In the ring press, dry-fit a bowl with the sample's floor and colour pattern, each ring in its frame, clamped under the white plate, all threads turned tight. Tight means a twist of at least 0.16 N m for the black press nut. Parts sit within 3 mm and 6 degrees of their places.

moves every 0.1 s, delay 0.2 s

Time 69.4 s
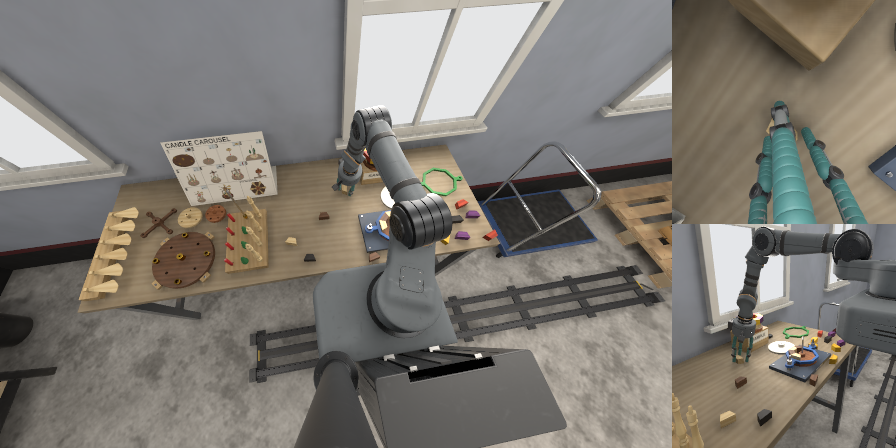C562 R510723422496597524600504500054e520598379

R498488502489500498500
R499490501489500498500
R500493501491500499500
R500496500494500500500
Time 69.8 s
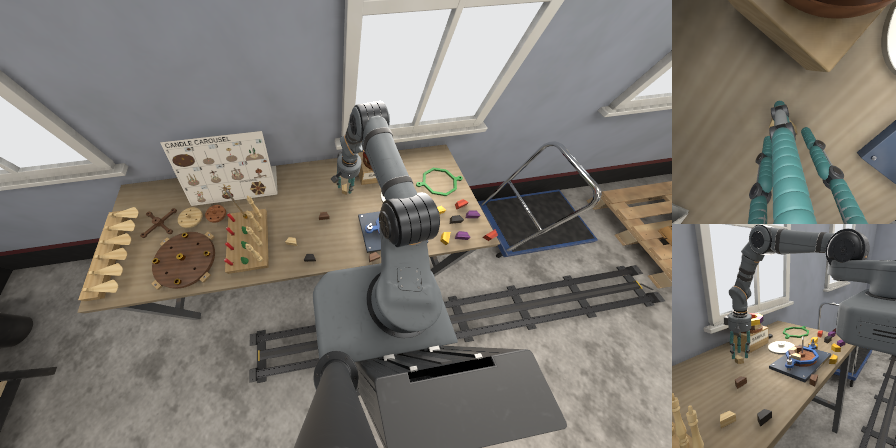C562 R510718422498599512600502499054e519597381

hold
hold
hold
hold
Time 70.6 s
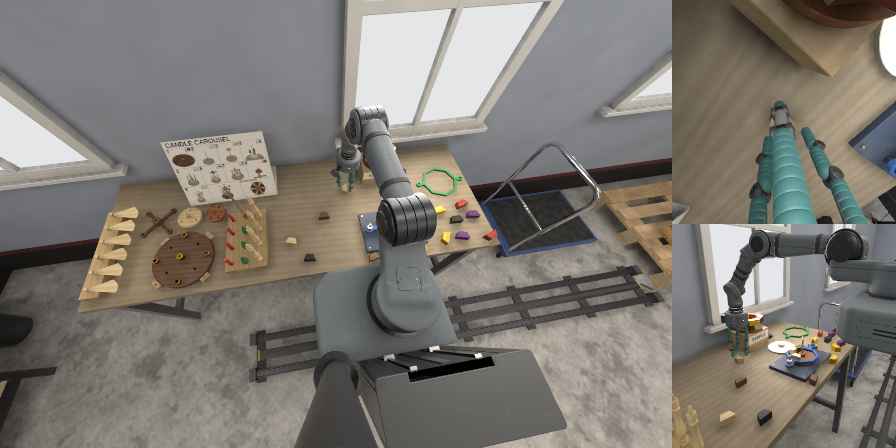C562 R510717422500600500600500499052e519601382

R500506500500500500460
R500502500500500500460
R500500500500500500460
hold
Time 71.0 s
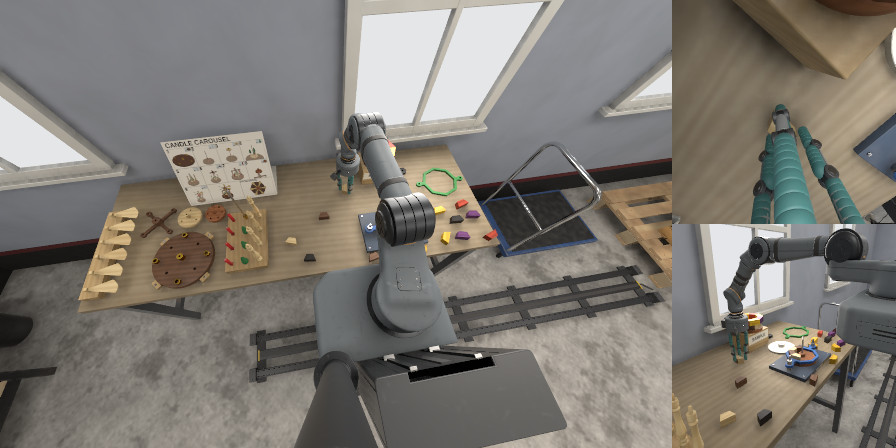C562 R510721422500600500600500500040e519606382

hold
hold
hold
R500499500
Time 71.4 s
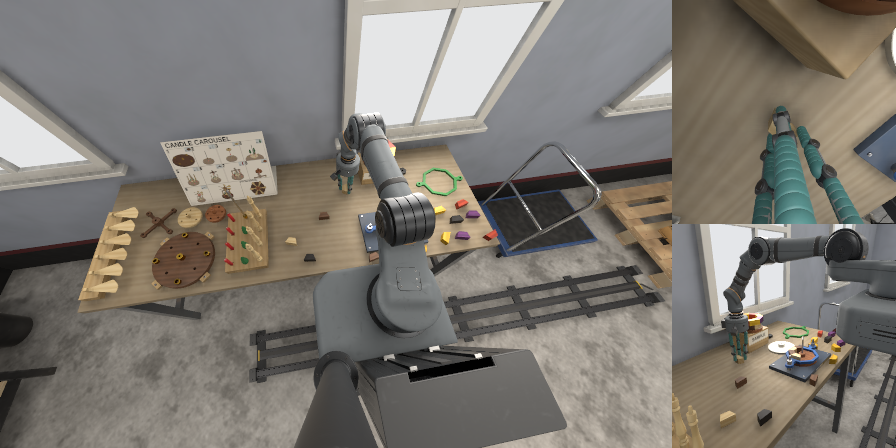C562 R510721422500600500600500500038e519606382

R501492501
R504484502
R508478502
R513476501500499500500
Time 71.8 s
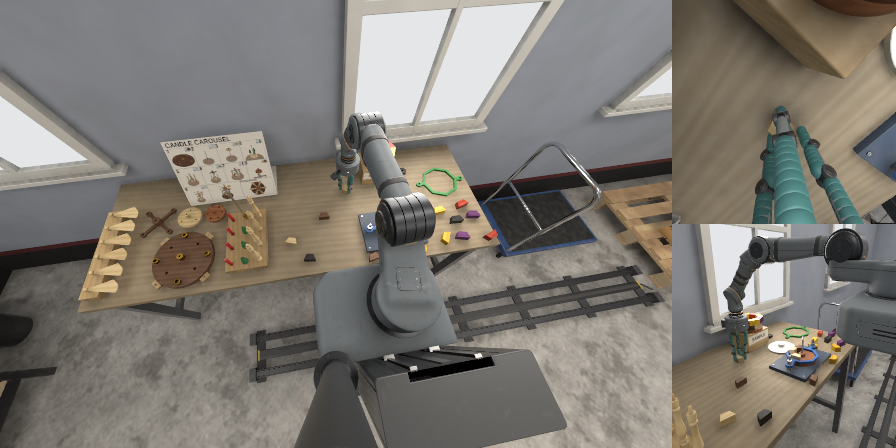C562 R510721422500600500600500500038e519604382

R519475497
R525476492500499500500
R530478488499498500500
R534480483499498500500
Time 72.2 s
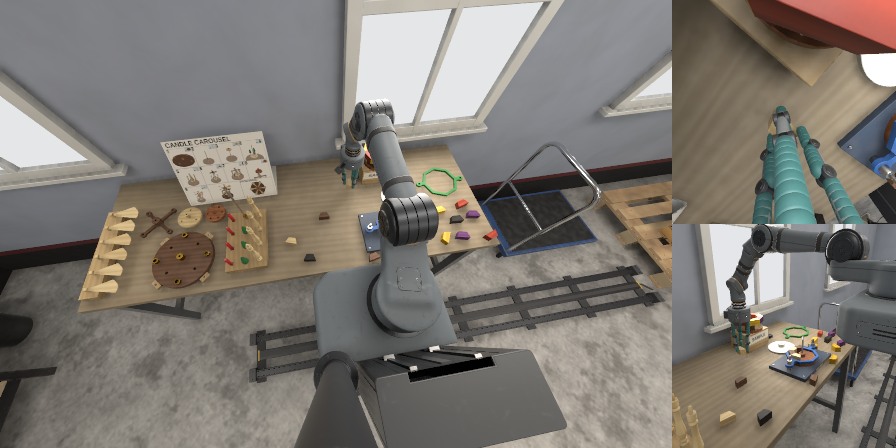C562 R515710422500600501600500501038e523594381

R539483478499497500500
R542485473499497500500
R544487470499497500500
R545490467499497500500
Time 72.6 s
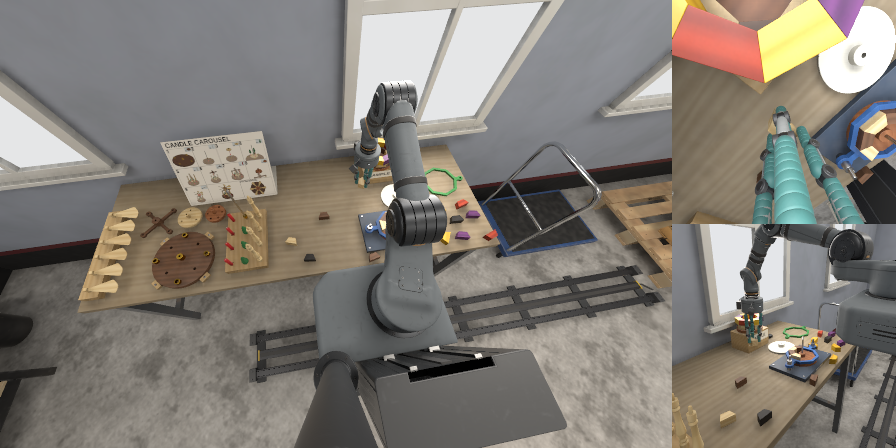C562 R530701415500600501600500504038e534581378

R546494464499496500500
R546497462499496500500
R544499462499497499500
R541501462500498499500
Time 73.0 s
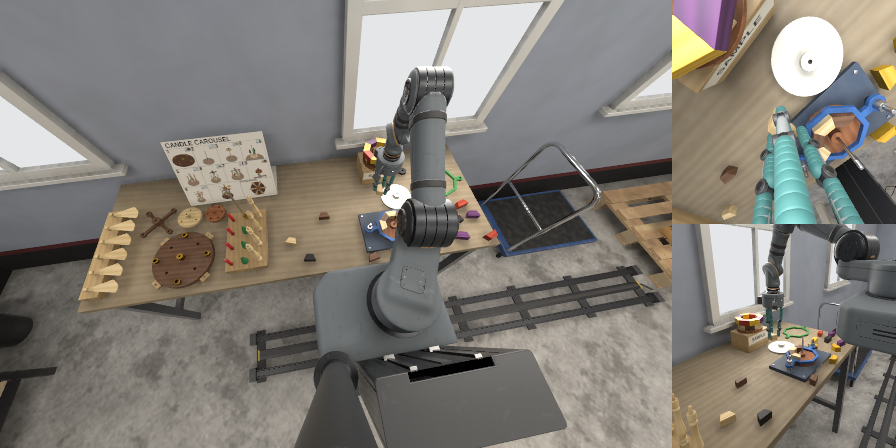C562 R550697400500600501600500510038e549571372

R536505462500498500500
R532508463499498500500
R525510467499498500500
R518512472
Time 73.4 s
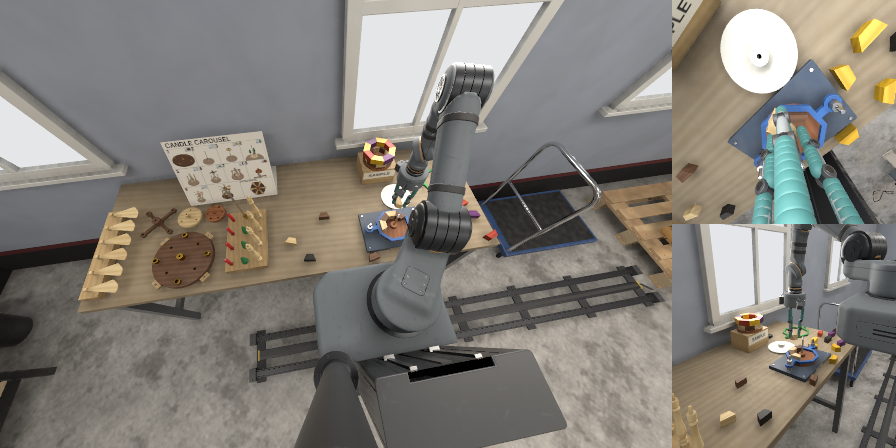C562 R568698384500600501599500514038e565568366

R508513478499499500500
R501512484
R498507492
hold
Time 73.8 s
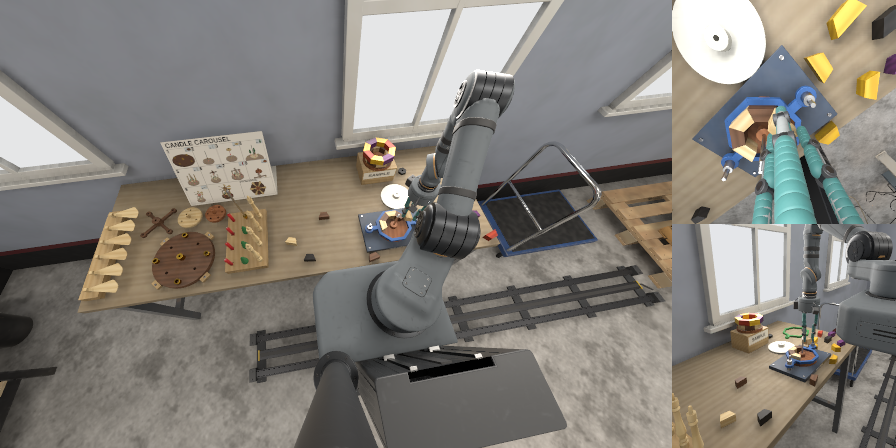C562 R576703371500600500599500516038e574571365

hold
hold
R500501500
R498502499
R497504498
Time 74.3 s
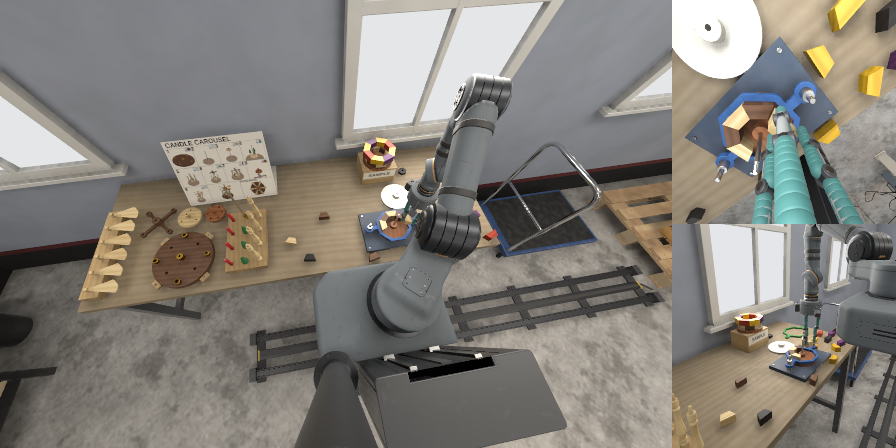C562 R575705369500600500599500516038e575572365

R498505499
R499505500
R500505500
R500505500
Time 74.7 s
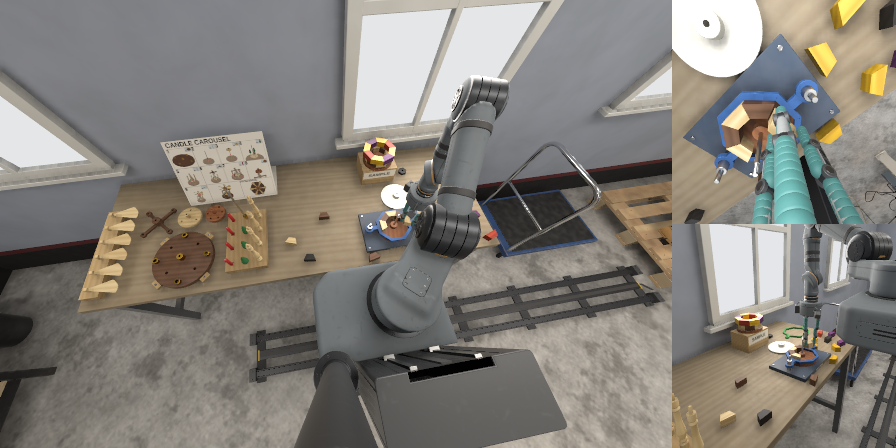C562 R575706369500600500599500516038e574574366

R500505500
R500505500
R500505500
R500505500
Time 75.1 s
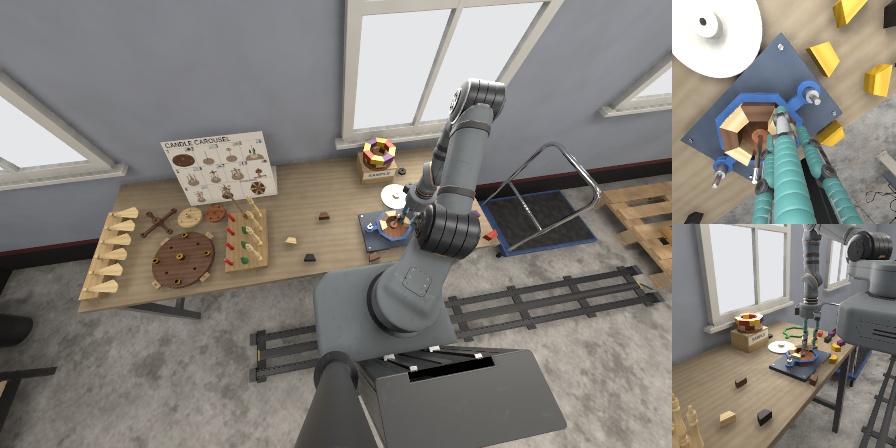C562 R574708369500600500599500516038e575576367

R501504500
R501504500
R501504500
R501504501
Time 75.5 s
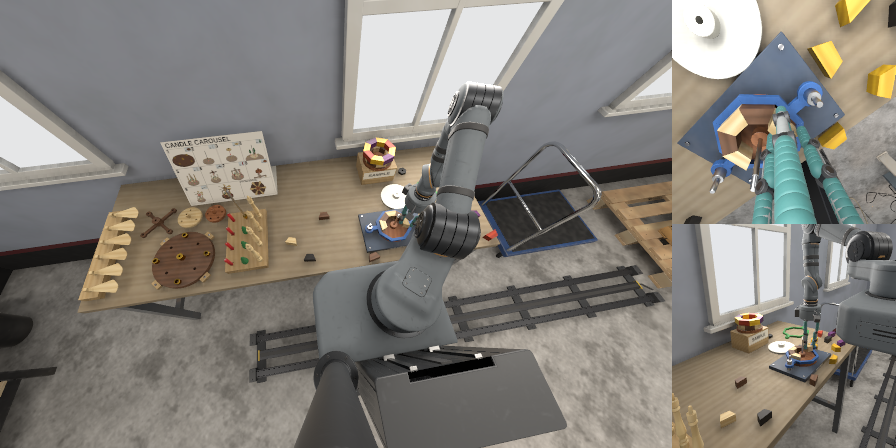C562 R575711369500600500599500516038e575578368

R501504502
R501505501
R501504500
R501503500
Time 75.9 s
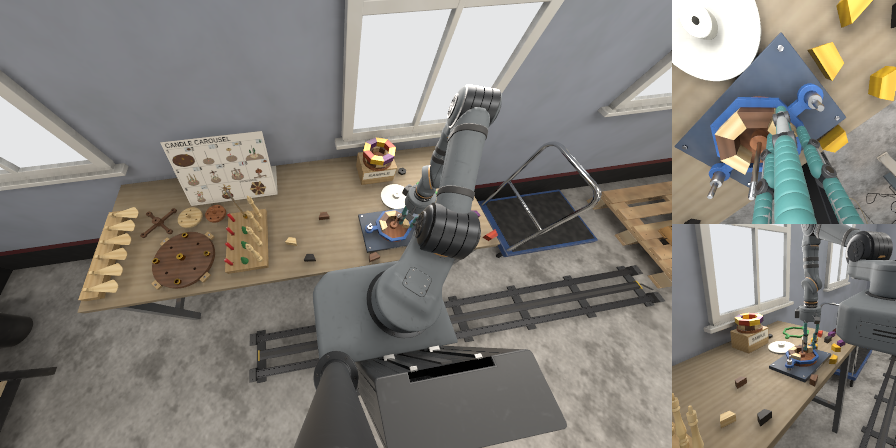C562 R575712369500600500599500516038e576580369

hold
hold
R500501500501500500511
hold
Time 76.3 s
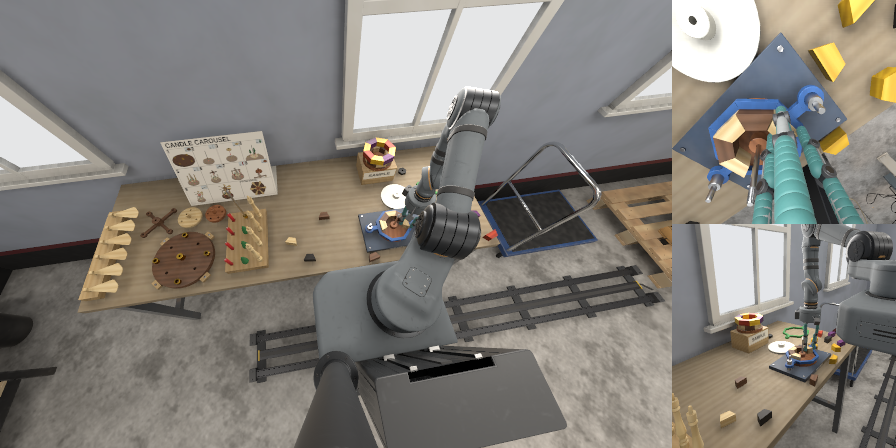C562 R575714369500600500599500516038e576581369

hold
hold
R500497500
R500488500
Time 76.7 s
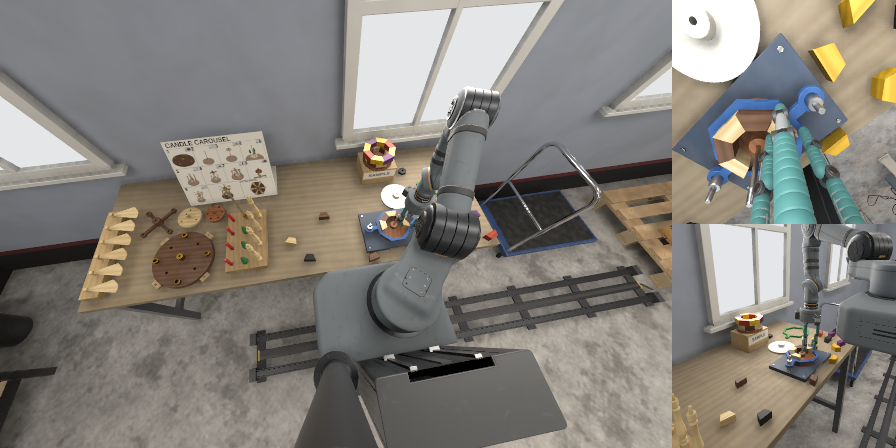C562 R575714369500600501599500516049e576581369

R500482502
R499482507500501500500
R498485513499503500500
R494488519499505500500
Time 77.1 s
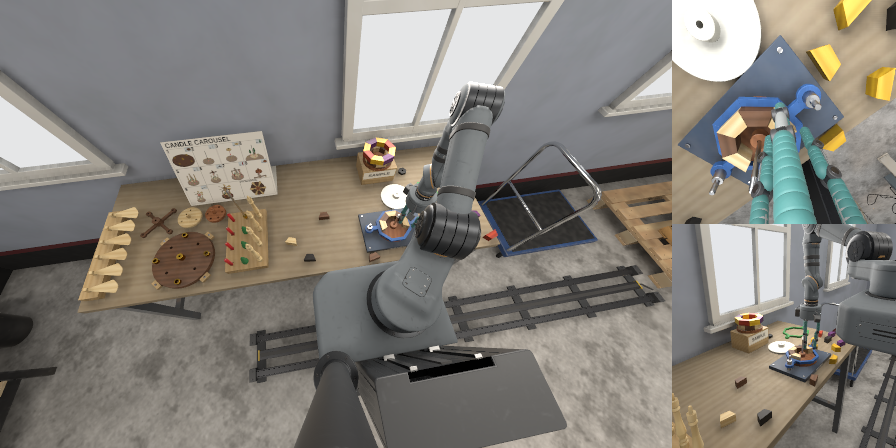C562 R575709369500600501599500516049e575577367

R489490522500507500500
R483491523500509500500
R477492522500511500500
R470494521500514500500
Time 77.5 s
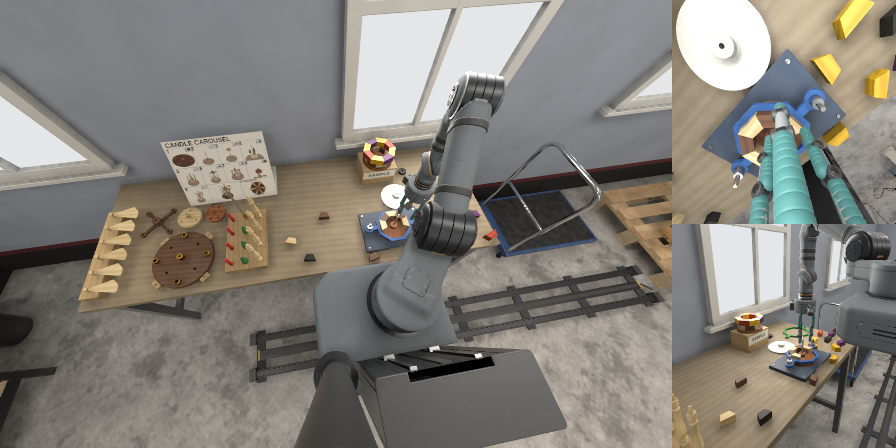C562 R573704375500600500599500510049e571572367

R464495520500517500500
R458496519500520500500
R454498517501523500500
R448500515501527499500
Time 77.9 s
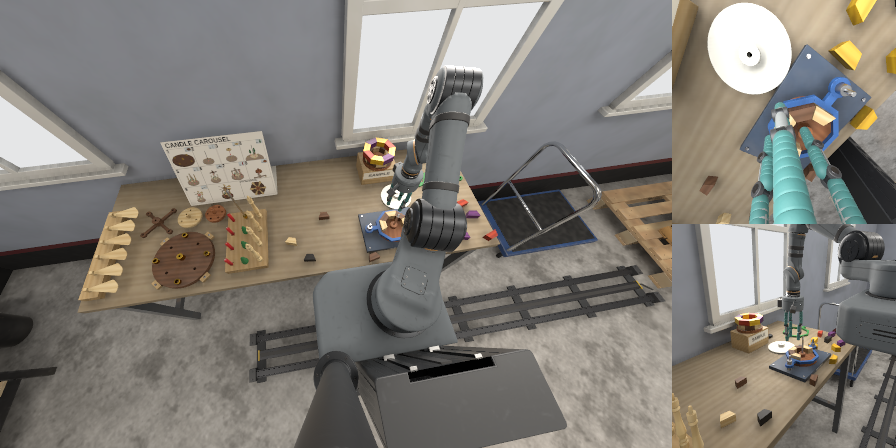C562 R560701386500600500599500488049e558570370

R445501513500529500500
R443503510500530500500
R443504508500531500500
R444505505500530500500
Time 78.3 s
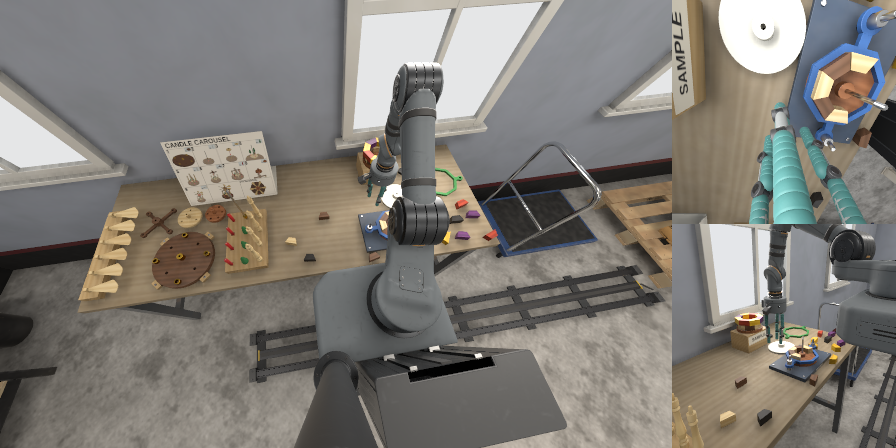C562 R538700393500600500587500451049e539571374

R447507501501528500500
R451509498501526500500
R454509497500523500500
R458510493500520500500
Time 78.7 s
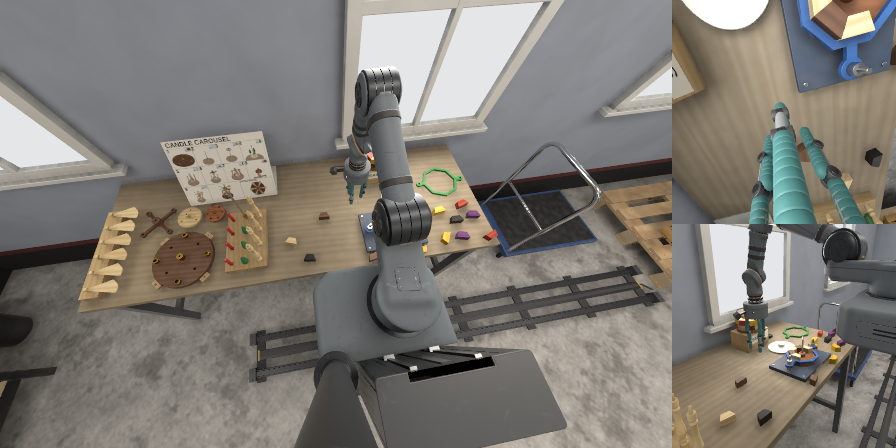C562 R516702395501600500561499421049e518574375

R462511491501517501500
R466512488501515501500
R471513486500512500500
R477514484500510500500
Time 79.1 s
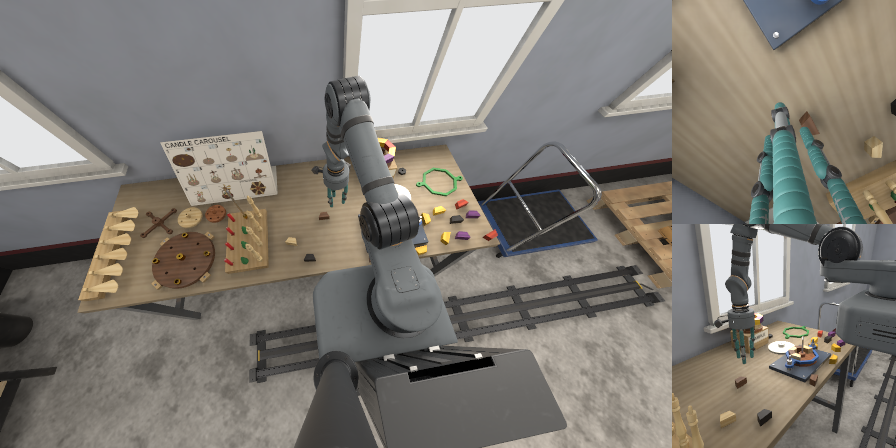C562 R495707393501600500529500404049e502578374

R483514483500508500500
R490512483500505500500
R495509486
R498505492500501501500
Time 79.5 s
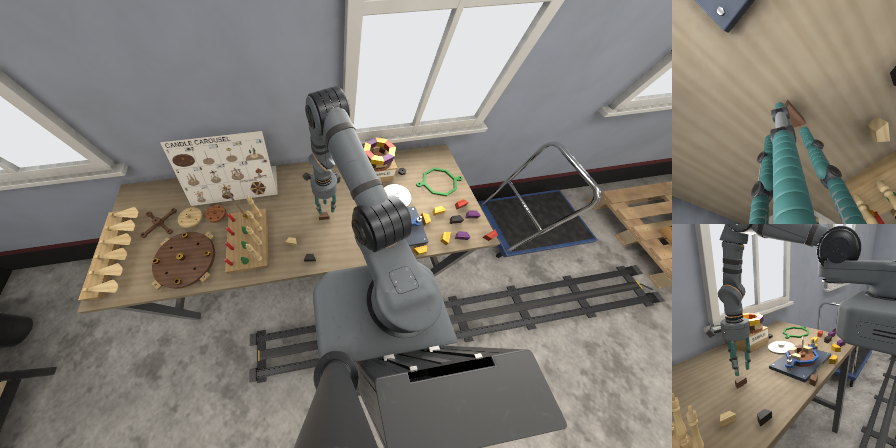C562 R484713386501600500513500401049e491583372

hold
R501500500500500500500
hold
hold
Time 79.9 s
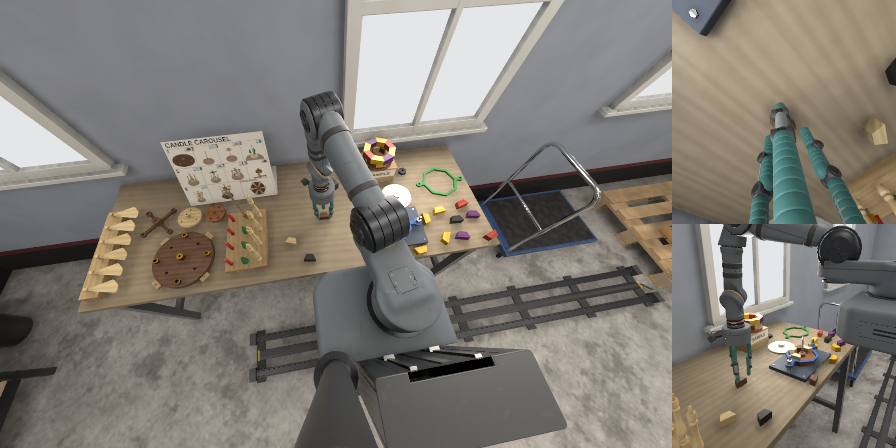C562 R482716382500600500511500401049e489585371

R500508499
R501515499
R501515499
R500510500500500500460
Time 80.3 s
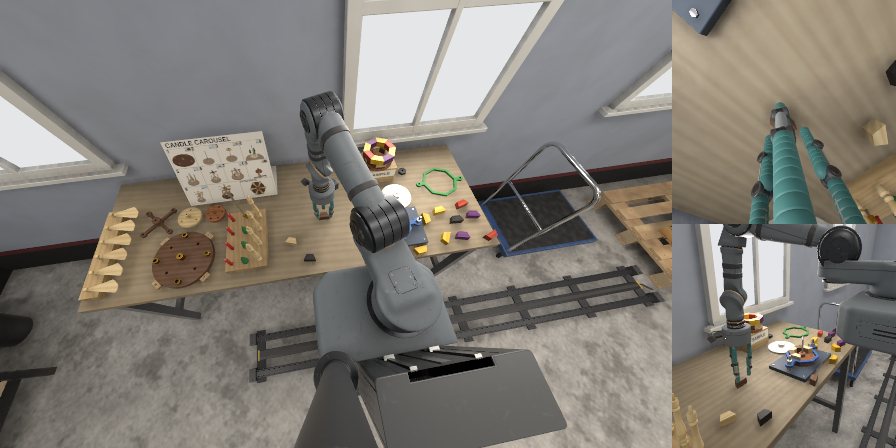C562 R483717382500600500511500401049e488586372

R500505500500500500460
R500502500500500500460
R500500500500500500460
R500500500500500500490
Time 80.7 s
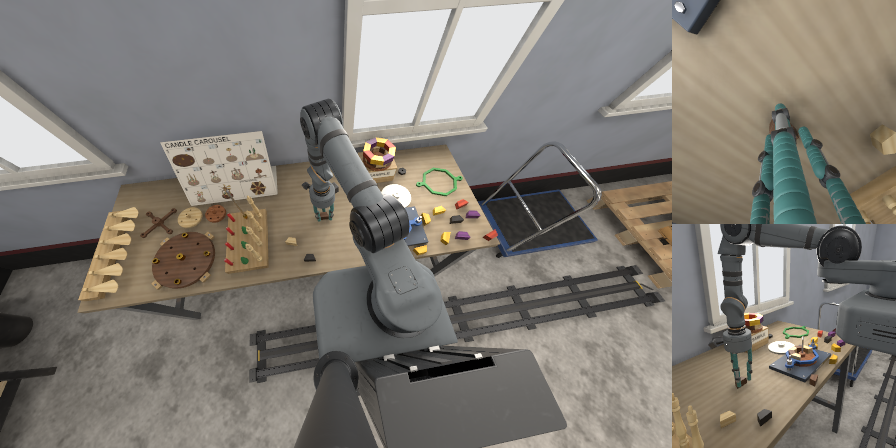C562 R483722382500600500511500401042e488590372

R500500500500500500490
R500500500500500500490
hold
R500498500
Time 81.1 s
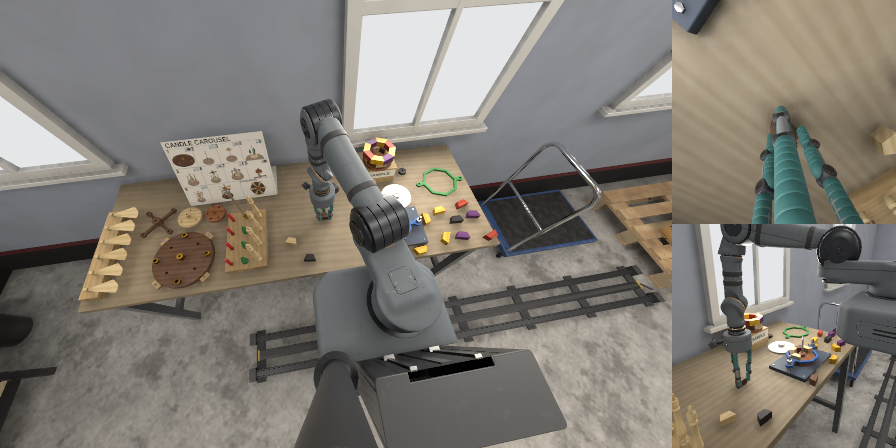C562 R483722382500600500511500401038e488590372

R501491500
R502483499500501500500
R507478497500503500500
R513476495500505500500
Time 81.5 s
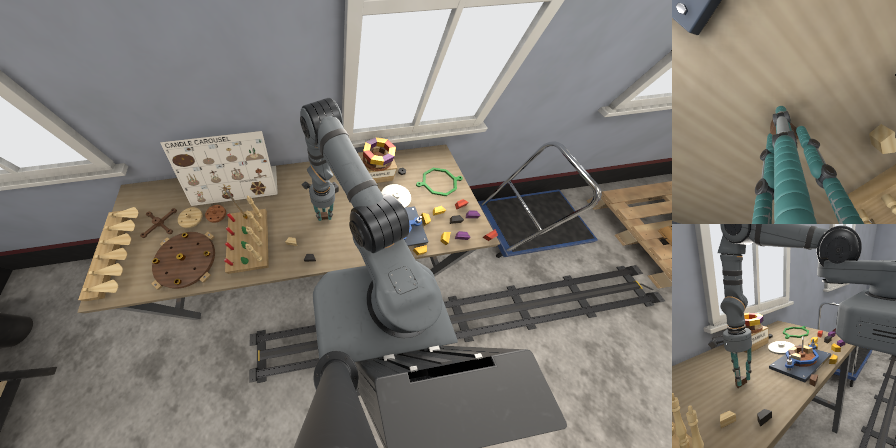C562 R483721382500600500511500401038e488589372

R521476493500506500500
R527477490499508500500
R536477487499511500500
R544478484500513500500
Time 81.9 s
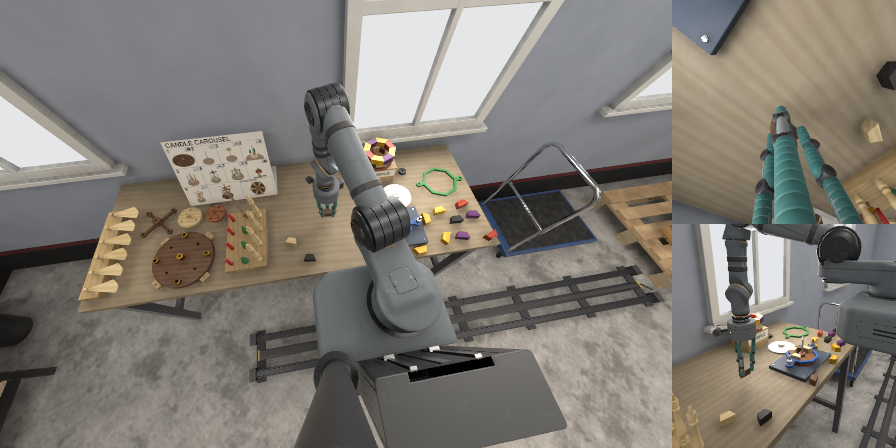C562 R487711380500600500506501400038e493578371

R550480482500516500500
R553483481499518499500
R555487480499518499500
R552491480499517499500
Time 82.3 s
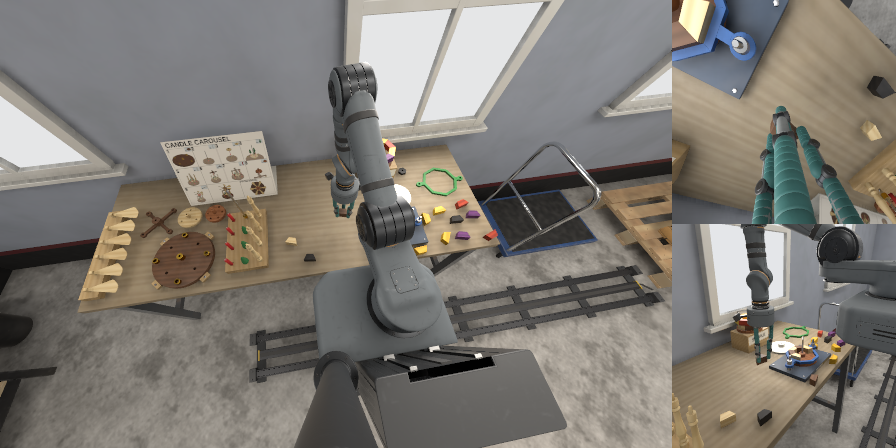C562 R507700373499600501485501401038e508568370

R539495485499513499500
R525498490499508499500
R518500494500505499500
R517500494500505500500e523500495
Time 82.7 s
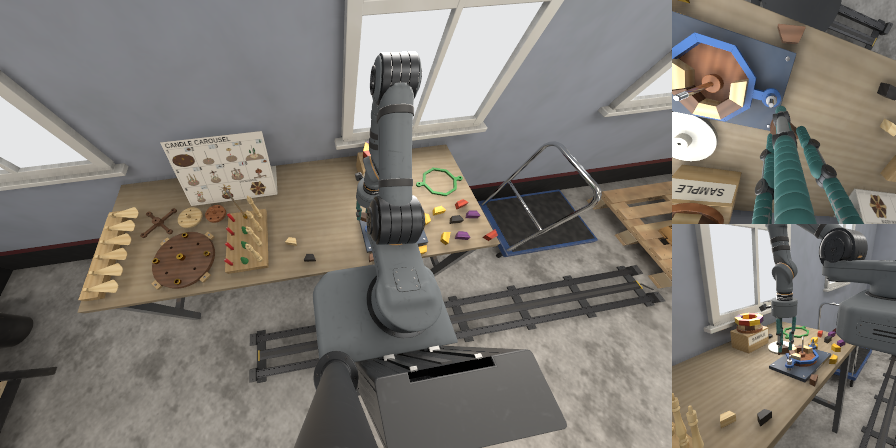C562 R528696365500600500461500408038e528564371

R518500493500505500500e523499492
R521500491500506500500e526500489
R529503489500508499500e532504490
R534507488499509499500e538508492
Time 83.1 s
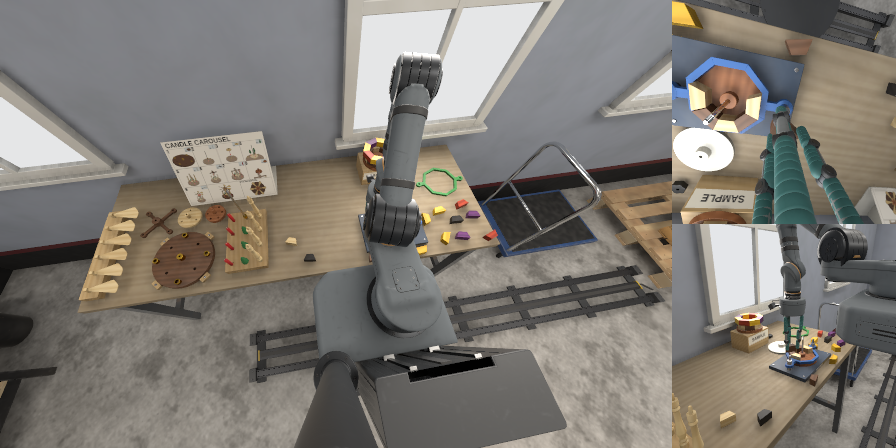C562 R536696362500600500454500411038e538564369

R531512489499507500500e536513492
R523515491500505500500e529516494
R514516494500503499500e516517495
R507513498500502499500e507514497
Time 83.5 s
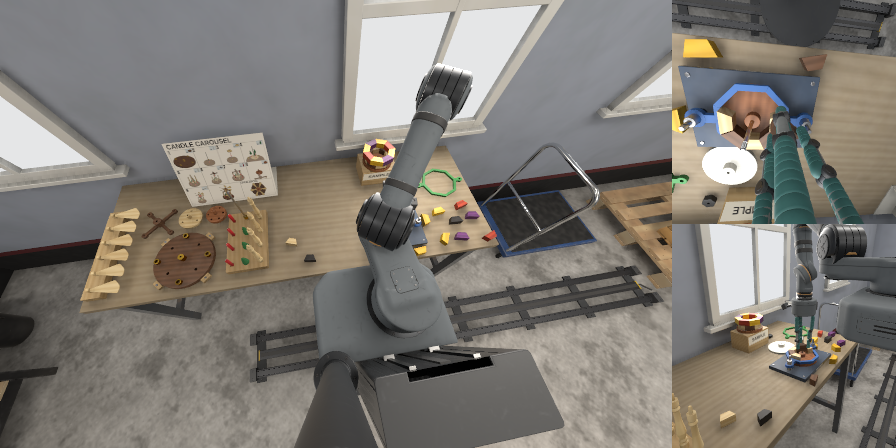C562 R549700357500600500444499417038e554568365

R502508499
hold
R500500500
hold
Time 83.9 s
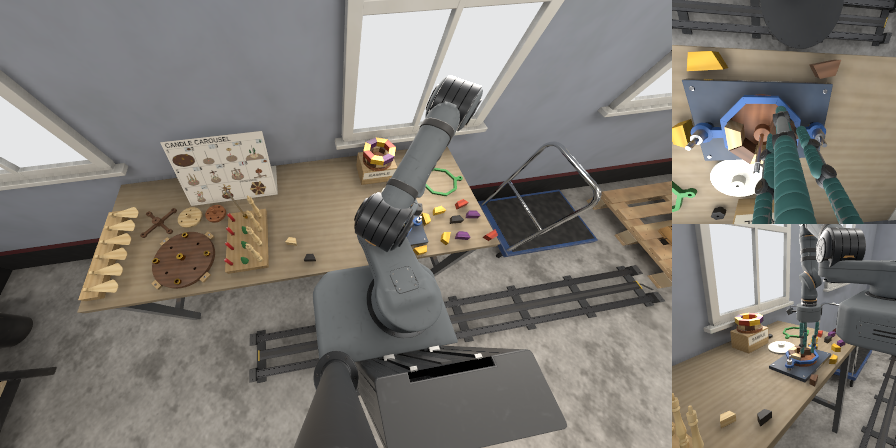C562 R554705355500600500441500419038e559573363

R500501501
R502502502
R503503502
R503503502e501502498
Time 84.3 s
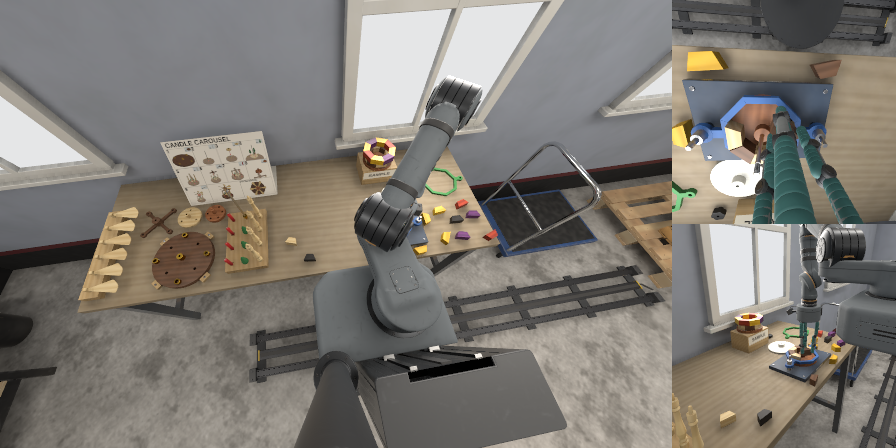C562 R554705356500600500441500419038e559573363

R501504501e499503497
R500505500e499504497
R500505500
R500505500
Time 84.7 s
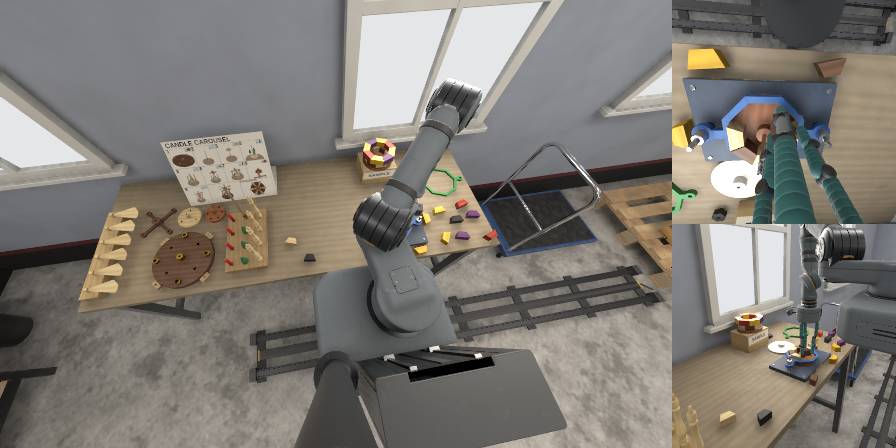C562 R555706356500600500441500419038e559574363

R500506500
R500505500
R500505500
R500505500
